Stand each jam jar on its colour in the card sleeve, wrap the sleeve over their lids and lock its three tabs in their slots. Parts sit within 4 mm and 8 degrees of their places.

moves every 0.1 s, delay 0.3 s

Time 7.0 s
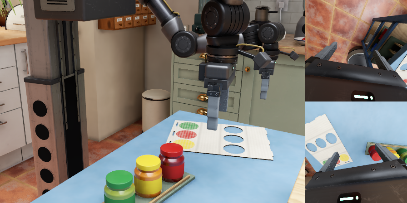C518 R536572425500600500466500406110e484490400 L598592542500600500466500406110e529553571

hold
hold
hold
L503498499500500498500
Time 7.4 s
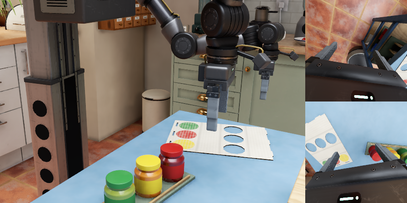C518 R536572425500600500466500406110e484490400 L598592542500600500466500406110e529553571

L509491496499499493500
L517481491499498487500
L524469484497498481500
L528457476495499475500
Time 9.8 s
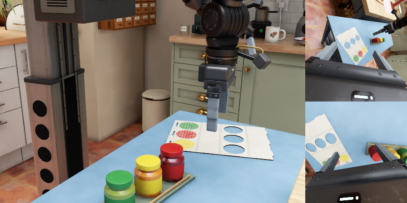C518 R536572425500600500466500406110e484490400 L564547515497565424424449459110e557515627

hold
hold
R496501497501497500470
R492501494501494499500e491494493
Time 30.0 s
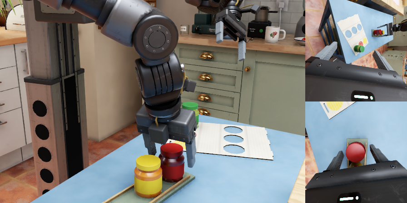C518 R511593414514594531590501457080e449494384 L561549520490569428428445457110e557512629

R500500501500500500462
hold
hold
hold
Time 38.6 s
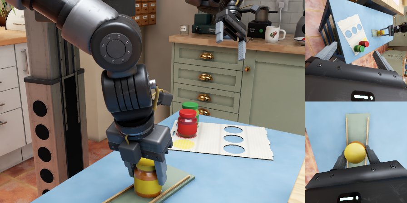C518 R498593399515594531590500456054e437491382 L561549520490569428428445457110e557512629

R516480540
R520486551
R522492555
R522497556e534505506
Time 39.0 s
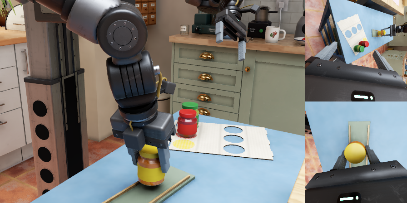C518 R502587408515594530590500456054e438489382 L561549520490569428428445457110e557512629

R522499556e538505508
R521500556e541507511
R521502556e543510514
R521504555e544512517
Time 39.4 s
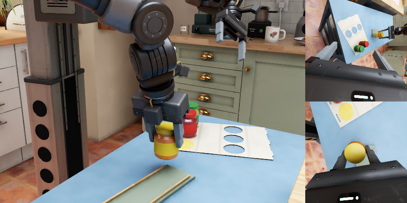C518 R510585430515594530590500456054e451491384 L561549520491569428428445457110e557512629

R521505552e543513519
R516507541e534512517
R510507527e523509513
R504505513e511503506
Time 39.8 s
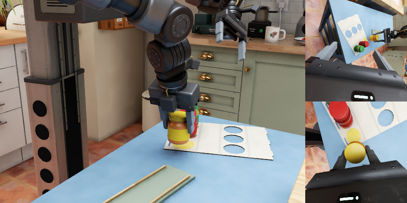C518 R518587451515594530590500456054e468496391 L561549520491569428428445457110e557512629

Re503502502
hold
hold
hold
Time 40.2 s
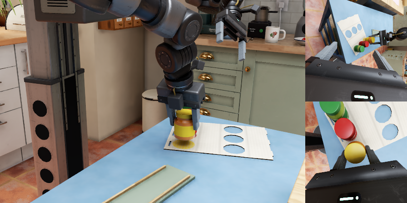C518 R521589459515594531590500456054e474498395 L561549520490569428428445457110e557512629

R500504500
R499509500
R499513500
R499512499
R500508500
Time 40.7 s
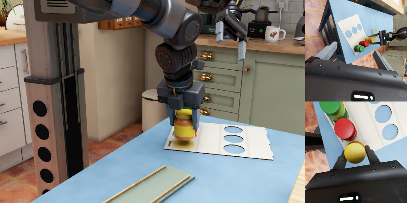C518 R521590459515594531590500456054e474499395 L561549520490569428428445457110e557512629

R500505500500500500518
hold
hold
hold
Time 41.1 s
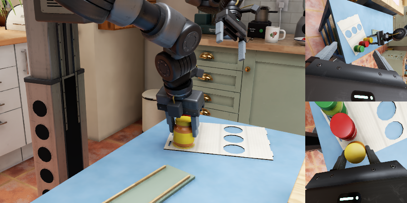C518 R521595458515594531590500457054e474502395 L561549520490569428428445457110e557512629

hold
hold
hold
hold
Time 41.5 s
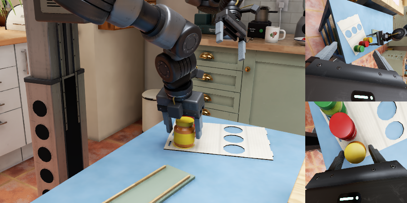C518 R521595458515594531590500457072e474502395 L561549520490569428428445457110e557512629

R500490500 L500503498497500500460
R501478500500500500516 L501506495495500501460
R503461500500499499500e500473494 L503513490490500502460
R505450500501497500500 L505516486486500502500
R514446498501495500500 L506521484483499502460
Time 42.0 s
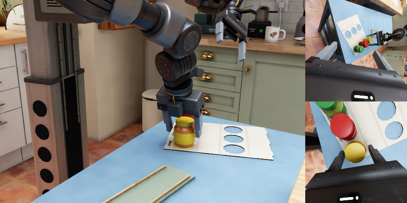C518 R521591458515594531590500456072e474500395 L561550519490567426429443459109e556514630

R524451496501494500500 L507522483481499502460
R539470493501494500500 L507523482481499502464
R549492491502494500500 L507522483481500502500
R555512490502494500500e532503522 L507522483481500503500
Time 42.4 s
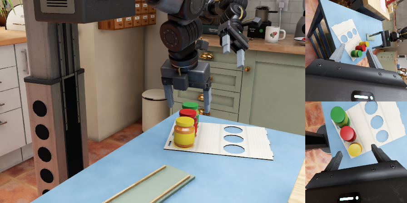C518 R526572458514594532592500461088e475487394 L563558513489550414430434471051e550527631

R556523489502494499500e535508526 L507523483481499503500
R553531490501493499500 L507523483481499503500
R549535491501493499500 L507522484482499502500
R546539492501494499500 L506520485482499502500
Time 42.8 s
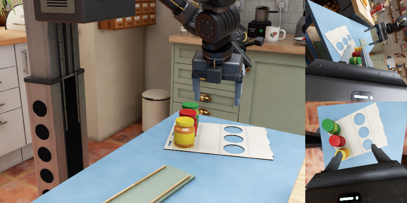C518 R546573454511593536595501469088e487487402 L566566506487526404433427489030e543539627

R541542492501494499500 L505520486483499502500
R529537494501495499500 L504516489487500502500
R517528497500497498500 L503510493492500501500
R507516498
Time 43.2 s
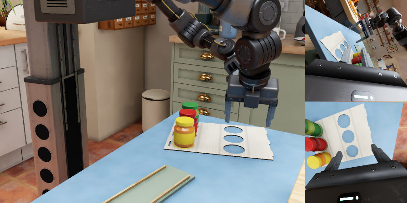C518 R564588451508592539598501478088e502495418 L568575501487502401435424507030e537549617

L499501499499499500500
R499501499500500500500
R499500500
hold
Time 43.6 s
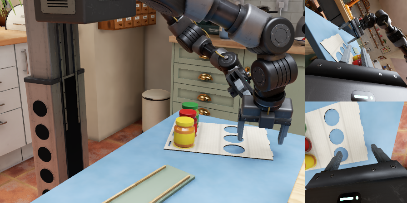C518 R569595450508591540598500481088e507501426 L569577499488494401436425512030e536551612

hold
R500505500500500500493
R500511500
R500517500
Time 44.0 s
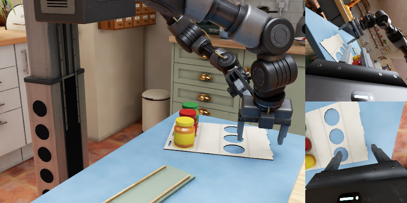C518 R569595450507591540598500481088e507501426 L569578499488494401436425512030e536551612

R501517500
R500513500
R500507500
R500502500
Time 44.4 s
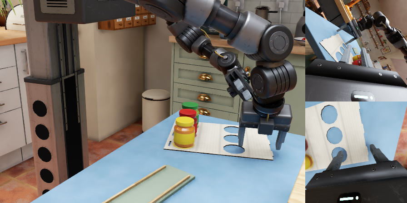C518 R569600450507591540598500481081e508505429 L569578499488494401436425512030e536551612

hold
R500501500
R500501500500500500488
hold
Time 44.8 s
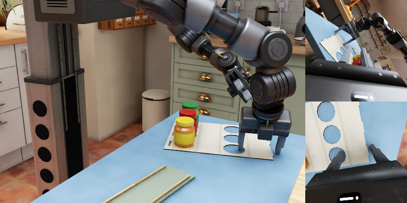C518 R569602450508591540598500481081e508506430 L569577499488494401436425512030e536551612

hold
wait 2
R500501500500500500494
hold
hold
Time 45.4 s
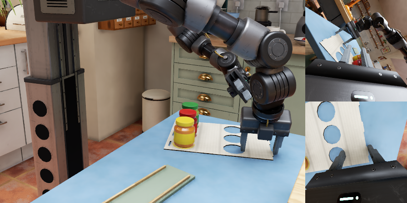C518 R569602450508591540598500481070e508506430 L569577499488494401436425512030e536551612

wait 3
R500499500499500498500
R500496500499500496500 L500501499
R499491500498500491500 L500502499
R498486500498500487500 L500503499
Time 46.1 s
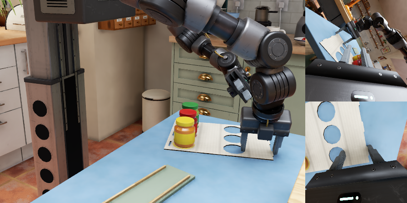C518 R569602450508591540598500481069e507506429 L569577499488494401436425512030e536551612

R497480500497500483500 L500503499
R496478500497500482500e465490460 L500504498
R494477501497499481500 L500506498
R493476502497499480500 L500507498
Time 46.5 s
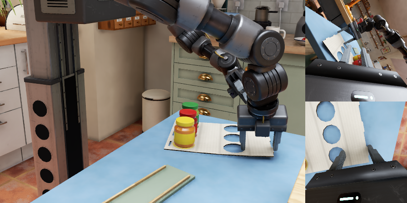C518 R568599450520591537597486481069e498504415 L569578499488494401436424512030e536551611

R491477502496499480500 L500507498
R490477502496499480500 L500506498
R490480503497499482500 L500504499
R490483503498499485500 L500504500
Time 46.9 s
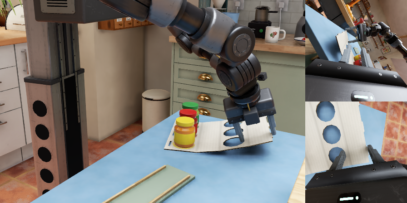C518 R566590450544584532590460483068e484502402 L569581498488494401436425512030e536551609

R493488502498499489500
R495493501499500493500 L500502500
R497497501
R499499500500500499500
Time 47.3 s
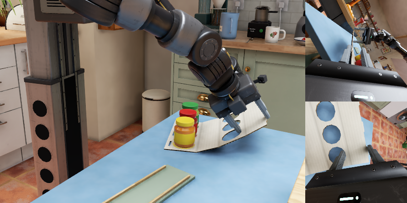C518 R563582451562573529578439485068e474504396 L569583497488494401436425512030e536551608

hold
hold
L499500496500500500488
L498500491
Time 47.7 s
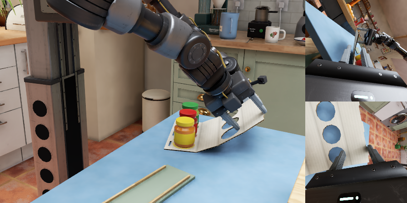C518 R562581451565570529575436486068e472504395 L569583497488494401436424512030e536551607

L497500483
L497500479
L497500481
L498500487
L499500494
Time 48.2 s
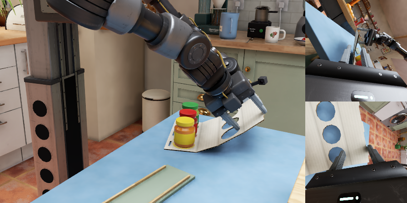C518 R562581451565570529575436486068e472504395 L569583493488494401436424512030e536552602

hold
hold
L500499500500500500482
hold
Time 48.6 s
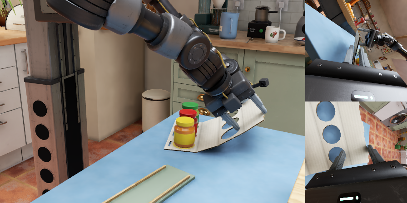C518 R562581451565570529575436486068e472504395 L568583488488494401436424512018e536552599

hold
hold
R499499501500500500514
R499499500500500500510
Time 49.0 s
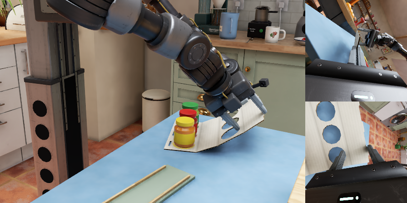C518 R562581451565570529575436486068e472504395 L568583488488494401436424512002e536552599

hold
R500500500
hold
hold
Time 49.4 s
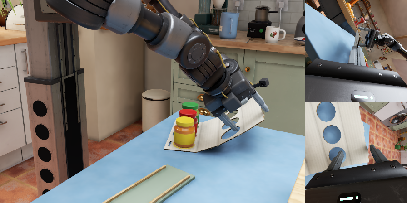C518 R562581451565570529575436486078e472504395 L568583488488494401436424512002e536552599

hold
R495495499
R489489495
R481481485e480482486 L498498500499500498500
R476477474 L497495501499500495500
R473477463 L493491501498500490500
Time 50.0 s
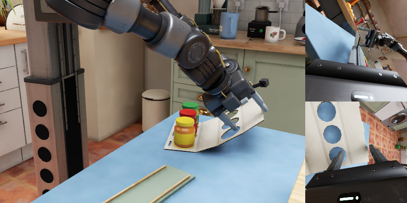C518 R560579451565570529575436486078e470503394 L568583488488494401436424512002e536552599

R473481456 L490488502497500486500
R477485453 L488486503496500482500
R481489454 L486485503496500481500
R487493463 L485486503495501480500
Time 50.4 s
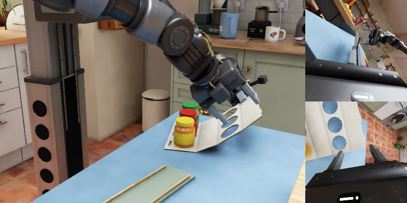C518 R550571438566570528575436486078e457495387 L566580488487494401427433514002e536552602

R492496475 L485487503495501480500
R497498488 L485489503495500479500
L484490504496500479500e503495513
R500500499 L483491504496500479500
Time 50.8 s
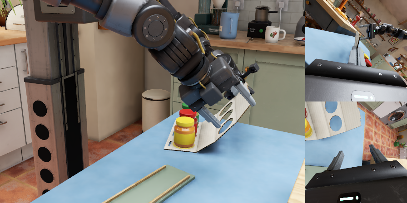C518 R545568423565570529575436486078e446492384 L561575489485492401412455517002e536551608

L483492504496501480500
L484494504496501480500
L485495503496501479500
L486496503495500479500
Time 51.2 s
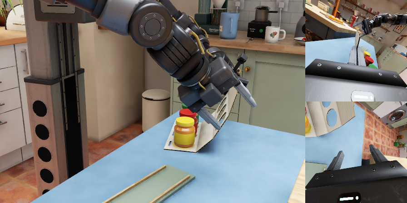C518 R545568422565570529575436486078e445492383 L555571491483491402403482518002e537550613

L486497503495500479500
L486497503495500479500
L486497503496501479500
L486498503496501479500
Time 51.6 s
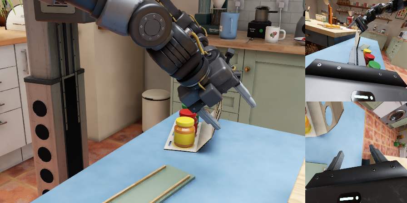C518 R545568422565570529575436486078e445492383 L549569492481491402402510519002e537549615

L486498503495500479500
L486499503495500479500
L486500503495500479500
L486501503496501479500
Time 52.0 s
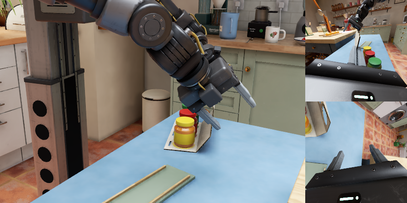C518 R545568422565570529575436486078e445492383 L543568493478492403409538517002e538547618

L486501503496501480500
L487502503496501480500e505495503
L487503503495500479500e505495502
L488503503495500479500e504495502
